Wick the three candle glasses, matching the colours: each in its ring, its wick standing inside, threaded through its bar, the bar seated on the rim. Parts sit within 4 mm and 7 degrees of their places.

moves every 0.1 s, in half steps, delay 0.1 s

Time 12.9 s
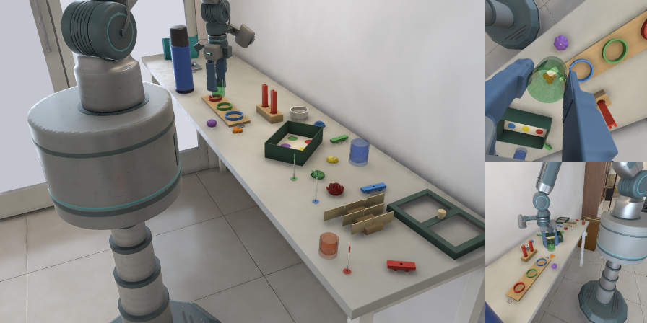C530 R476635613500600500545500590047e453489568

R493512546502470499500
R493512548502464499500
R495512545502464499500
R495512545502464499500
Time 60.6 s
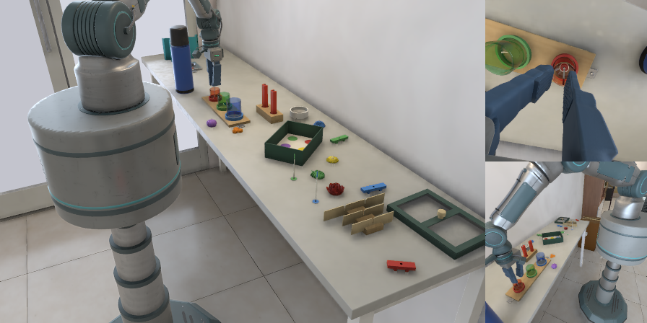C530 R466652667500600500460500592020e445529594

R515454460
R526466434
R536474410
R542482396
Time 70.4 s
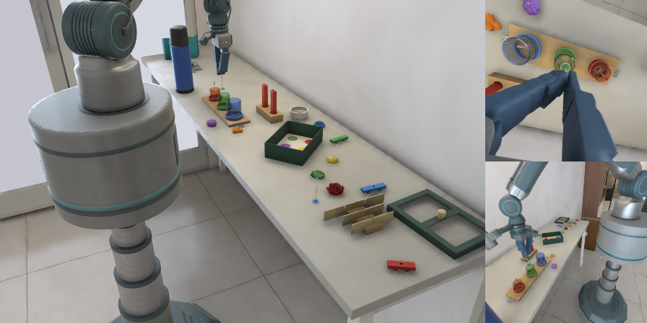C530 R476634644500600500460500592001e450503580

hold
hold
R500496494
hold
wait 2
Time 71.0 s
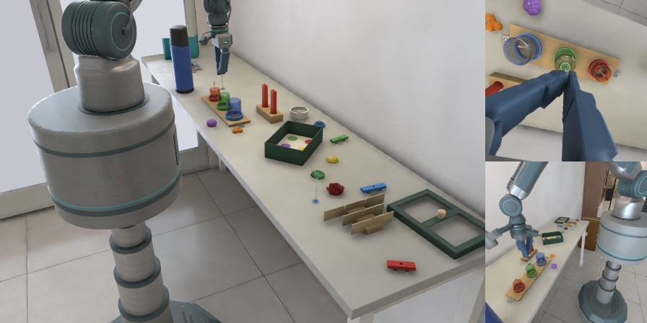C530 R476634644500600500460500592001e451502580

R499510496
R499526496
R499546498
R499560498
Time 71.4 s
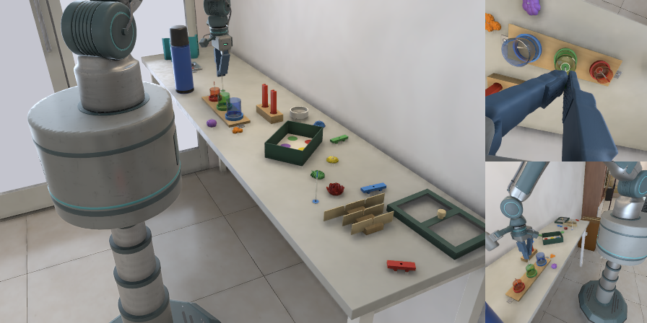C530 R476638644500600500460500592001e451506582

R499560498
R499548496
R499532496
R499520496
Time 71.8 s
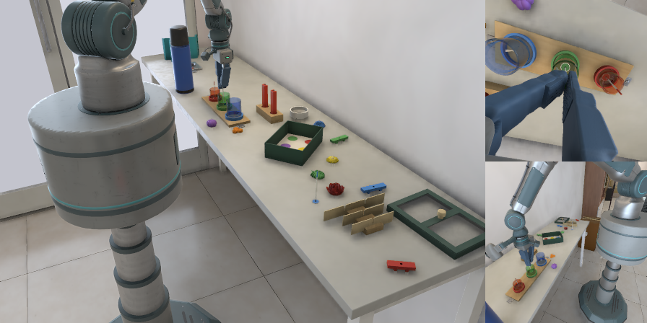C530 R476650644500600500460500592001e453514585

R499510498
hold
hold
hold
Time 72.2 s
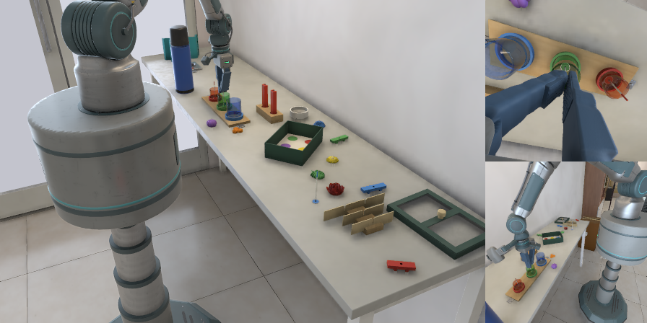C530 R476653644500600500460500592001e453515586

R497496497500500500514
hold
hold
hold
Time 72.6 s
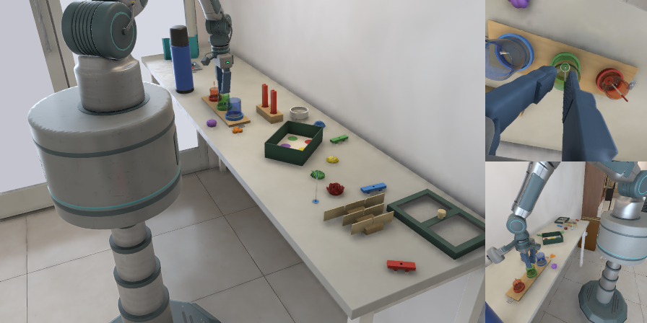C530 R476653644500600500460500592020e453515586

R499494498
R498486501
R499472502
R498456501
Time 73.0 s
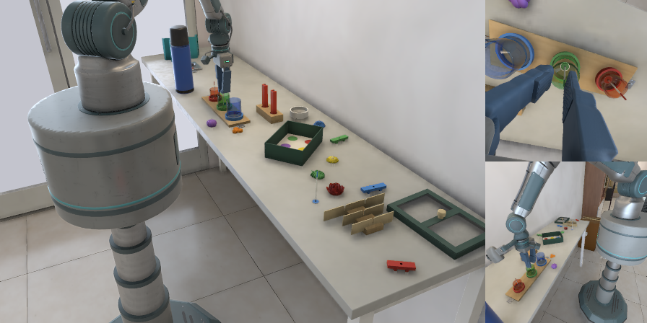C530 R476650645500600500460500592020e453513585

R498448494
R507450475
R517460451
R530470426
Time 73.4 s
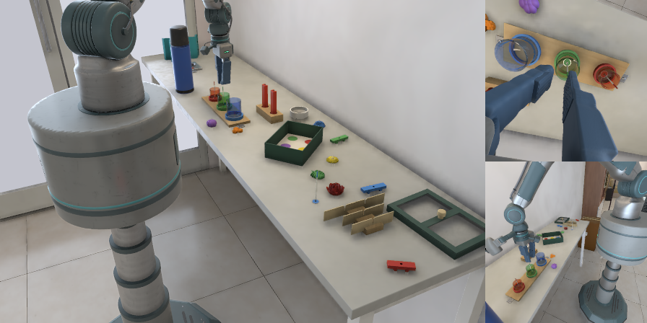C530 R478641640500600500460500592020e453505580

R537478408
R541486398
R540490396
R540492396
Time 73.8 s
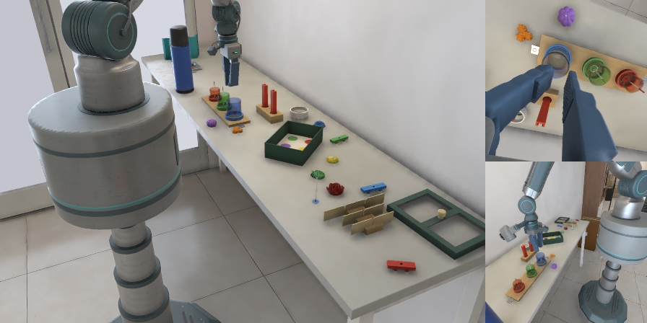C530 R486638620500600500460499592020e459495571

R539494394
R539496394
R542496396
R542496396
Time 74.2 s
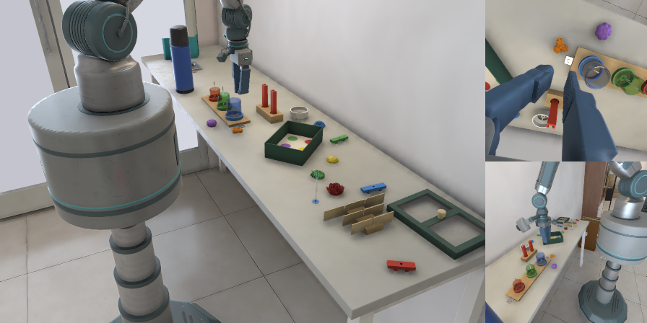C530 R495637598499600500460499592020e466489560

R542494396
R539496394
R540496396
R540496396
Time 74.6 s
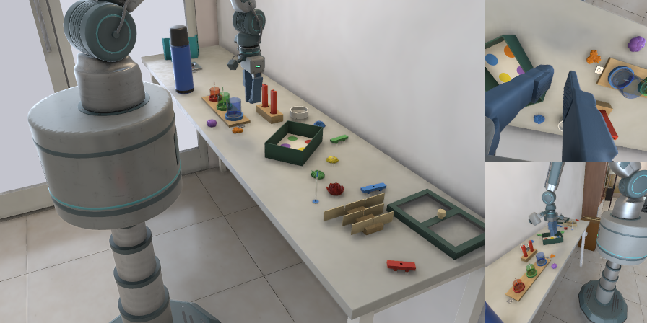C530 R504637577499600501460499592020e474486548

R542494396
R542494396
R542496396
R539496394
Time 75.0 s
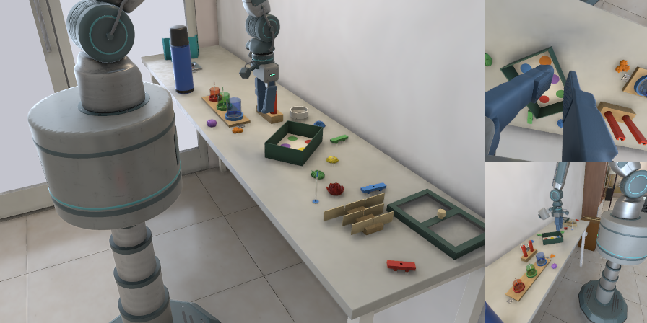C530 R514636555499600501460499592020e481484535

R542496396
R542496396
R542496396
R540496396
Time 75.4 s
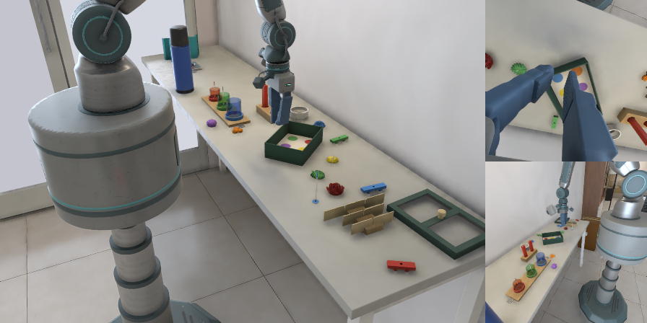C530 R523636534499600501460499592020e486483521

R540496396
R542496398
R542496398
R541500398
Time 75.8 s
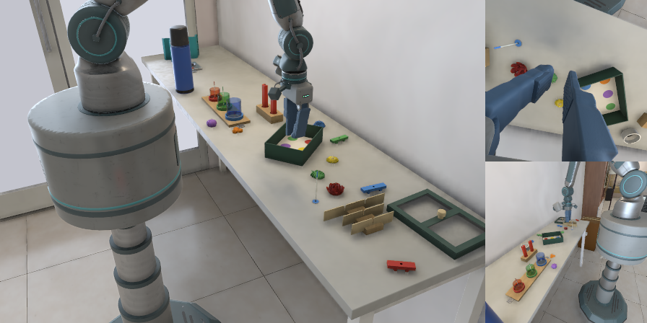C530 R531635515499600501460499592020e489484510

R541504398
R538510405
R533514415
R522520441
